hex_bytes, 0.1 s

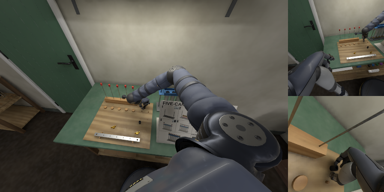R 3 663 492, 22 97 -13, 49 0 87, 13, tips 15 27 124, 15 66 126, 6 43 74, -10 40 66, -21 39 59. L -480 357 13, 49 87 4, 9 0 -100, 72, tips 15 12 123, 16 -105 124, 6 -43 74, -10 -40 66, -22 -39 60. Base. Head -35 47. Camera 690, 0 73 68, 100 0 0

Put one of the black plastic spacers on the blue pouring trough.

800800800800800800E0D8048177FD8017D9800800800800800800800800800800800800800800800800413800800800800800800800800800800800800800800800800800800800800
